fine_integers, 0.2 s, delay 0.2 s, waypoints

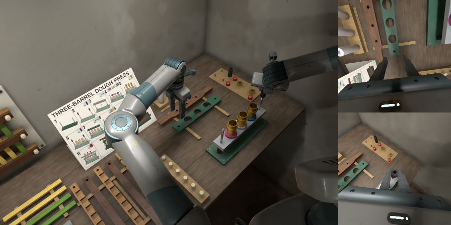R 627 -236 227, 50 -34 -80, -56 -83 0, 22. L 701 144 137, 0 0 -100, -90 -43 0, 53. Base. Camera -39 345 997, 65 -14 -75, -28 -96 -6
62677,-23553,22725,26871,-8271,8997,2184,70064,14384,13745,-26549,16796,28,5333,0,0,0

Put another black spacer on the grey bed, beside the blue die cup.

62717,-23540,21408,26918,-8180,8975,0,70031,14358,13683,-26548,16795,29,5333,-5,8,-7
